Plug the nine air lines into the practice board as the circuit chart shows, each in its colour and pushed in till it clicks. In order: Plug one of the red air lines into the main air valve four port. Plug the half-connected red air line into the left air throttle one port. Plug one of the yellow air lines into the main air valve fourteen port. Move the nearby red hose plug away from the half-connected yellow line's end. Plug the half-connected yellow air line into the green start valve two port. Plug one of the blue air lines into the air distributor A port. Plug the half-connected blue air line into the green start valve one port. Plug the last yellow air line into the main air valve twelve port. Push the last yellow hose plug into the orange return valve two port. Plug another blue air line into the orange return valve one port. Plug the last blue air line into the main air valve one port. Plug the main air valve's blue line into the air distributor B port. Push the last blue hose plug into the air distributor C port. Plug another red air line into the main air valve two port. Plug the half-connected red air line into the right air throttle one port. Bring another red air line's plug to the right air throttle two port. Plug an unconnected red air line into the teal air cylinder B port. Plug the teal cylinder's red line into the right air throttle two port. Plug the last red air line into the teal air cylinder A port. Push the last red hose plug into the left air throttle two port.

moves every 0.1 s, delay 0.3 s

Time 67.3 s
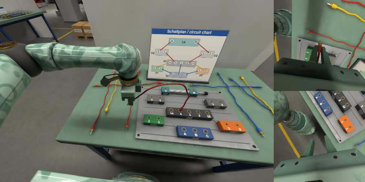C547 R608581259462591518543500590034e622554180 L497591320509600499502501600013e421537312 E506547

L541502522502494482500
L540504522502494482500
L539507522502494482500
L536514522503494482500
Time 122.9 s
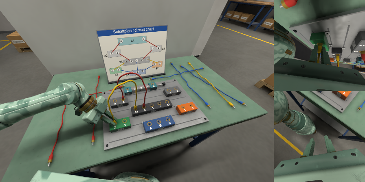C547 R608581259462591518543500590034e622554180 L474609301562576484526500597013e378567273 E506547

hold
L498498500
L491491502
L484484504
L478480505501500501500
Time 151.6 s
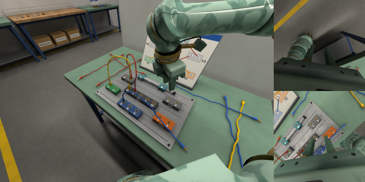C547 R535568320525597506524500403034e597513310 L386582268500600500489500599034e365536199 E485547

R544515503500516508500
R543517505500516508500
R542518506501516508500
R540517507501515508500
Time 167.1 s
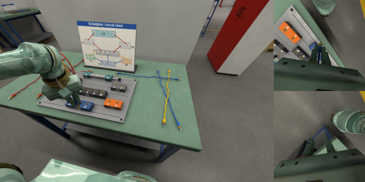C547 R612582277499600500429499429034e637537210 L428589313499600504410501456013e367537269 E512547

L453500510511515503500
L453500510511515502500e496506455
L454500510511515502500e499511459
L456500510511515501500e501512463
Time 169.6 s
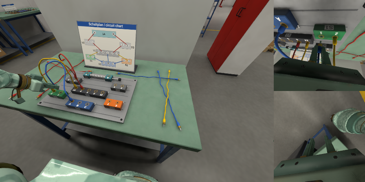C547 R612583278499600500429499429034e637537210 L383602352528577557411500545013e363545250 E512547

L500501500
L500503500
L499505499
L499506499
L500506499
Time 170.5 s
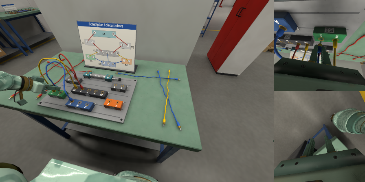C547 R612583278499600500429499429034e637537210 L383605352529577557411500545013e363545250 E512547

L500505499
L500504500
L500503500
hold
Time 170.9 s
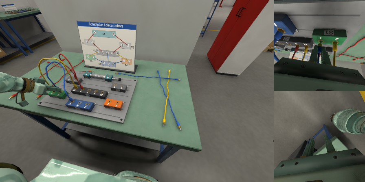C547 R612583278499600500429499429034e637537210 L383607352528577558411499545013e363545251 E512547

hold
L500506500
L500509500499500500500
L500511500
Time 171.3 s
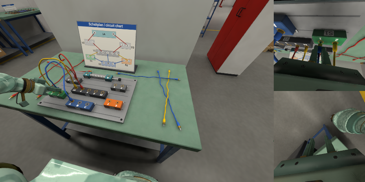C547 R612583278499600500429499429034e637537210 L383607352529576558411500545013e363545251 E512547

L501512500
L500515500
L500517500
L500517500
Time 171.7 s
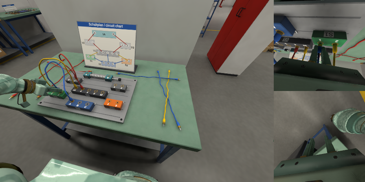C547 R612583278499600500429499429034e637537210 L382609352529576559410499545013e363545252 E512547

hold
hold
hold
L501509500
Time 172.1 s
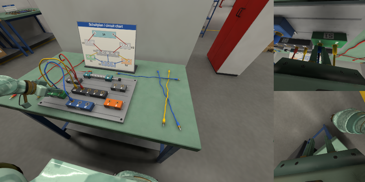C547 R612583278499600500429499429034e637537211 L382610352529576559410499545013e363545253 E512547

L501505500
L501501500
L501498500
L501497500
hold
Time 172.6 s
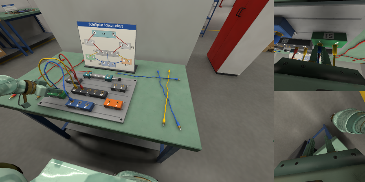C547 R612583278499600500429499429034e637537210 L383610352529577558411500545013e363545252 E512547

hold
L500499499500500500500
hold
hold
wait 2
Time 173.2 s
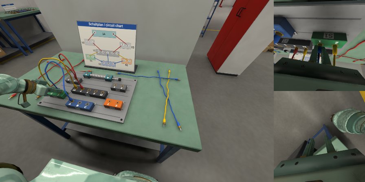C547 R612583278499600500429499429034e637537210 L383610351528577557411500545013e363544252 E512547

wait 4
L500499499500500500514
hold
hold
L500500500
L499497497
L495489489
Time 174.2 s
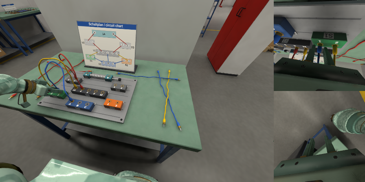C547 R612583278499600500429499429034e637537210 L383609351528577557411500545027e363544252 E512547

L492482481
L491478476
L494474474498500500500
L499470470495500502500
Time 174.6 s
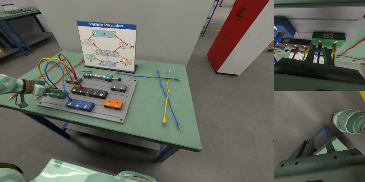C547 R612583278499600500429499429034e637537210 L381606348528577557411500545027e363546246 E512547

L504471464492500503507e502500473
L507477456491501504500
L507482452492501504500
L507483451492500503500
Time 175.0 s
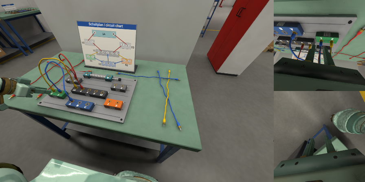C547 R612583278499600500429499429034e637536210 L380594336526580553410500544031e364547233 E512547

L507483456492500503500e507492472
L506484467493501502500e505492481
L504488479495501501500e503493490
L502495491
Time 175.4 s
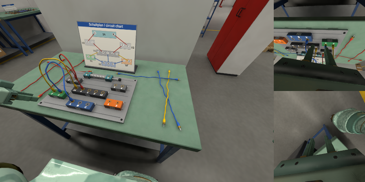C547 R612583278499600500429499429034e637537210 L382586315521588544410499544034e367544219 E512547

L501499498
hold
hold
B500500501
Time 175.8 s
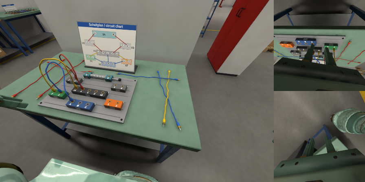C547 R612583278499600500429499429034e637537210 L384582308519590539411500545034e368543216 E512547

B502500507
B504501517
B506502527
B508503536
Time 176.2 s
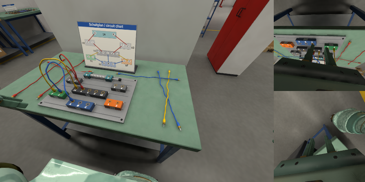C547 R612583278499600500429499429034e637537210 L384582308520590538411500545034e367543216 E512547

B510503545
B511504553
B513505559
B514505565
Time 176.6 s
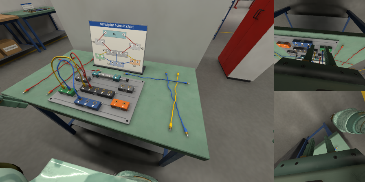C547 R612583278499600500429499429034e637537210 L384582308520590538411500545034e368543216 E512547

B515505571
B516506575
B517506577
B517506578
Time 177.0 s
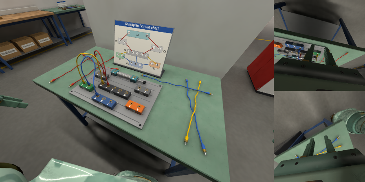C547 R612583278499600500429499429034e637537210 L384582308520590538411500545034e367543216 E512547

B517506578
B516506577
B516506575
B515506571
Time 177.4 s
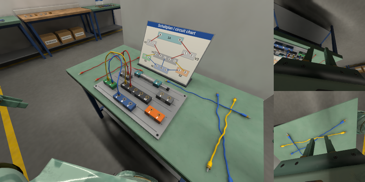C547 R612583278499600499429499429034e637537210 L384582308520590538411501545034e367543216 E512547

B514505565
B513505560
B512504553
B510503545
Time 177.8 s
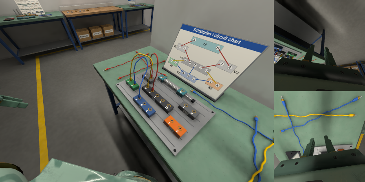C547 R612583278499600499429499429034e637537210 L384582308520590538411501545034e368543215 E512547

B508503537
B506502528
B504501517
B502500507
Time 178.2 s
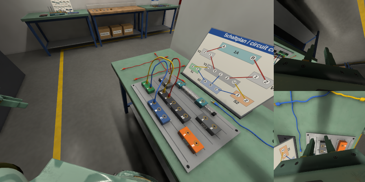C547 R612583278499600499429499429034e637537210 L384582308520590538411501545034e367543215 E512547

hold
hold
hold
hold
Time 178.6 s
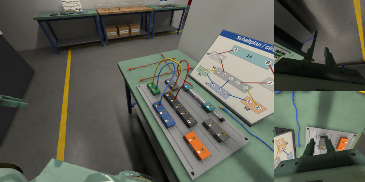C547 R612583278499600499429499429034e637537210 L384582308520590538411501545034e367543216 E512547

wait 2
R501500500500501500500
R504502501501505500500
R510507503502513499500
R519512504504523498500
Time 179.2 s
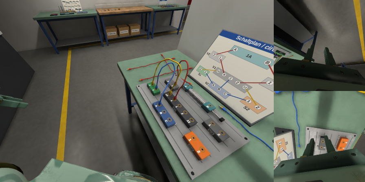C547 R612583278499600500429499429034e637537210 L384582308520590538411500545034e367543216 E512547

R529517505506532497500
R539521505509540495500
R549524502511547493500
R559526496513551492500
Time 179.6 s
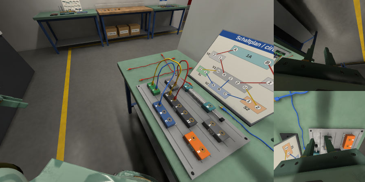C547 R619588279502600504413504450034e637538206 L384582308520590538411501545034e367543216 E512547

R566527489516552490500
R570525481518550488500
R571520473519546487500
R568515466519541486500
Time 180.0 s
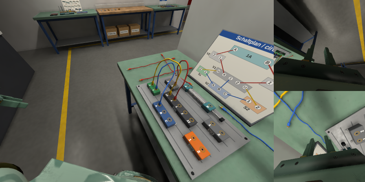C547 R642599279520597514404516522034e635541198 L384582308520590538411501545034e367543216 E512547

R562511462519536486500
R553507462518529487500
R543504464515522488500
R533502469512516490500e492497484
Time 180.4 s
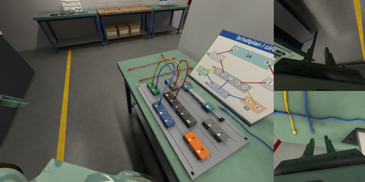C547 R673607267549586518443516581034e631541187 L384582308520590538411501545034e367543216 E512547

R524500476510511492500e494496489
R515499484506507495500e496496492
R507499492
hold
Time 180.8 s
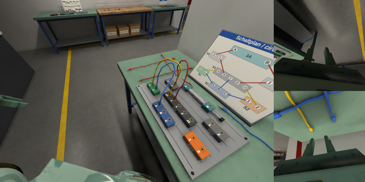C547 R690609253567573517472503596034e628541181 L384582308520590538411501545034e367543216 E512547

hold
hold
hold
R500506500501497499496
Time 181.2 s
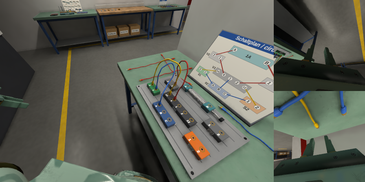C547 R693609250569570517476500597034e627541180 L384583308520590538411501545034e367543216 E512547

R500513500501494498500
R501519499501492497500
R502522499501491497500
R501519499501494498500
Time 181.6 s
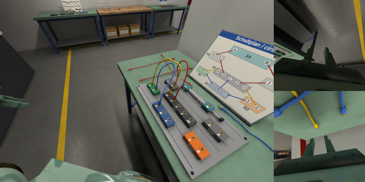C547 R693611250570569520473500596030e627541180 L384583308520590538411501545034e367543216 E512547

R500514499501497499500
R499507500
hold
hold
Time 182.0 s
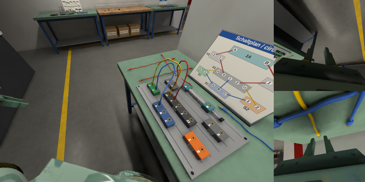C547 R694619249569566528463500593030e628542181 L384583308520590538411500545034e367543216 E512547

hold
R500501500
R500503500
R500504500e500505500
R500504500
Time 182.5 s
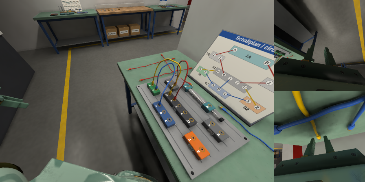C547 R694621249569566528462500593030e628543181 L384583308520590538411500545034e367543216 E512547

R500504500
R500505500
R500500500
hold
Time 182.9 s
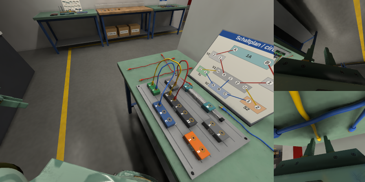C547 R694622249569566528462500593030e628544181 L384582308520590538411500545034e367543216 E512547

hold
hold
hold
hold
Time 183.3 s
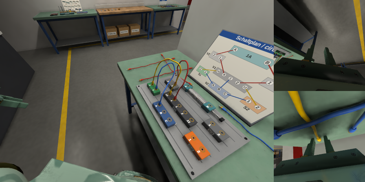C547 R694622249569566528462500593030e628544181 L384582308520590538411500545034e367543216 E512547

R500500500500500500470
hold
hold
hold
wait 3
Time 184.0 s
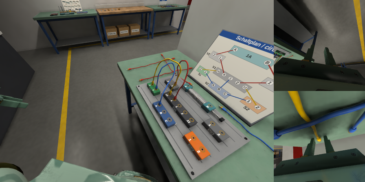C547 R694622249569566528462500593030e628544182 L384582308520590538411500545034e367543216 E512547

hold
R501491497
R503484493
R505486484500502501500
R506491476499504501500
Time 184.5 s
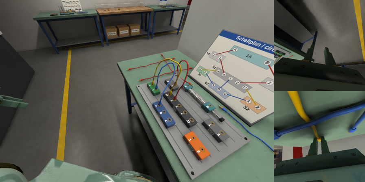C547 R694622249569566528462500593012e628543181 L384582308520590538411500545034e367543216 E512547

R507496472499505501500e491497486
R508499469499506502500e492498488
R509500467500506502500
R508501467500506502500
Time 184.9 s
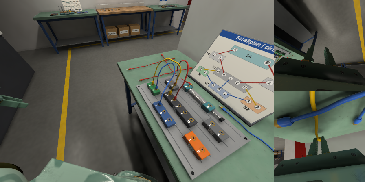C547 R696616241570567525466500594012e625540175 L384582308520590538411500545034e367543216 E512547

R508501467499506502500
R508500467499506502500e494495492
R507500470499506502500
R506500475499505502500
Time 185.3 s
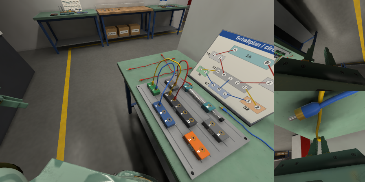C547 R700617227570569518475500597012e622538171 L384583308520590538411501545034e367543216 E512547

R504500485500503501500
hold
hold
hold
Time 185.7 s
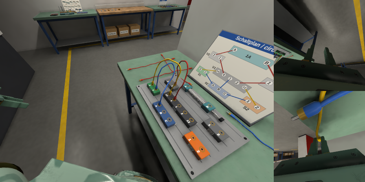C547 R703617215569572512482500598012e620536170 L384583308520590538411501545034e367543216 E512547

R501505495500502499500
R502509489500504497500
R503510486500504496500
R504510485501504497500
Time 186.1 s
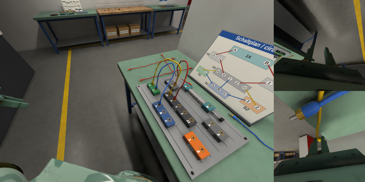C547 R703617214569571512483500599012e620537169 L384583308520590538411500545034e367543216 E512547

R504508483501505498500e496513496
R504506481500505499500e496510496
R504505479500505499500
R505503478500505499500
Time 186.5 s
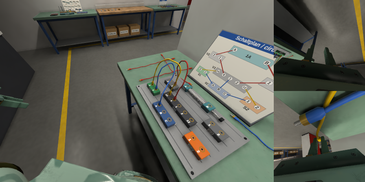C547 R705622208573568508490500599012e618543167 L384583308520590538411501545034e367543216 E512547

R504502477499505500500
R504502477499505500500
R505503477500505500500
R505502477500505500500
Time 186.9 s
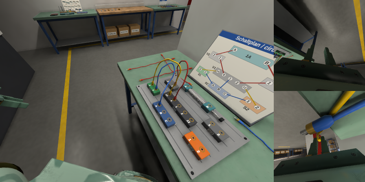C547 R707623198574567502498500600012e617544166 L384583308520590538411501545034e367543216 E512547

R504502478500504500500e498502498
R504502481500504500500e497503498
R503501489
R501500497500501500500
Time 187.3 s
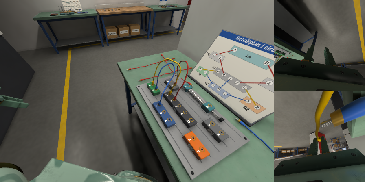C547 R709624188574567496505500600012e616544165 L384583308520590538411500545034e367543216 E512547

hold
hold
R499487499500500503500
R499475500501500507500
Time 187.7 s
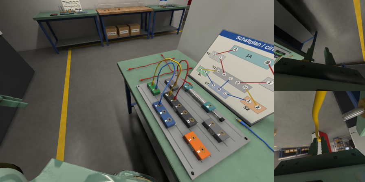C547 R710624184574567494508500600012e616544165 L384582308520590538411500545034e367543216 E512547

R496470507501500510500e511454514
R492470517501500511500e509454518
R488473530501501513500e509460521
R484478542501501514500
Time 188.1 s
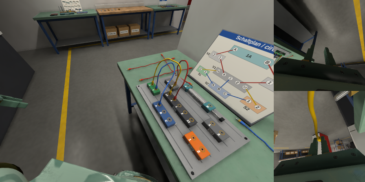C547 R709616185567574494508500600012e619530168 L384582308520590538411500545034e367543216 E512547

R481480547502501515500
R480479547502501516500
R480479547502500516500
R481478547502500515500
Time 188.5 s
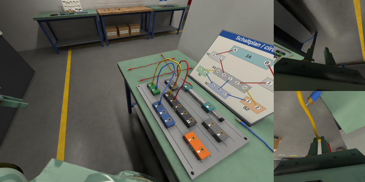C547 R702606202551586494511500599012e622517176 L384583308520590538411500545034e367543216 E512547

R481478546502501515500
R480478546502501515500
R479480547502500515500e511509517
R476482546502500514500
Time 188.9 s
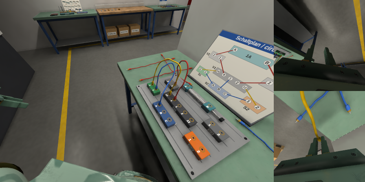C547 R693597223530595496512500599012e625515183 L384583308520590538411500545034e367543216 E512547

R472486545502499513500
R469490543502498513500
R466495542501498512500
R464498541501497511500
